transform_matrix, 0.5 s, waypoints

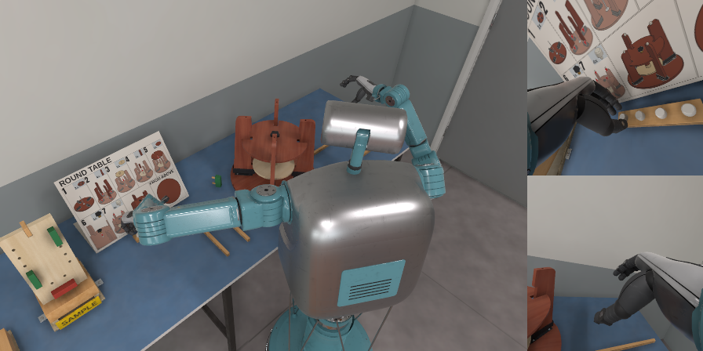R 619 -200 379, 43 51 -74, 88 -5 47, 81, tips 15 -2 124, 21 95 126, 4 94 125. L 369 666 41, 0 0 -100, -50 -87 0, 20, tips 15 -29 124, 21 -65 126, 4 -64 126. Base. Camera -607 409 1216, 70 -16 -70, -21 -98 2
right matrix: -0.206 0.880 0.428 0.619 0.857 -0.049 0.513 -0.200 0.472 0.473 -0.744 0.379; gripper: 0.081; thumb: 0.015 -0.002 0.124; index: 0.021 0.095 0.126; middle: 0.004 0.094 0.125
left matrix: 0.868 -0.497 0.003 0.369 -0.497 -0.868 -0.001 0.666 0.003 -0.001 -1.000 0.041; gripper: 0.020; thumb: 0.015 -0.029 0.124; index: 0.021 -0.065 0.126; middle: 0.004 -0.064 0.126
base: 0.000 0.000 0.000

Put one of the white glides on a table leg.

right matrix: -0.206 0.880 0.428 0.619 0.857 -0.049 0.513 -0.200 0.472 0.472 -0.744 0.379; middle: 0.004 0.095 0.125
left matrix: 0.868 -0.497 0.003 0.369 -0.497 -0.868 0.000 0.667 0.003 -0.001 -1.000 0.025; index: 0.021 -0.063 0.126; middle: 0.004 -0.063 0.125
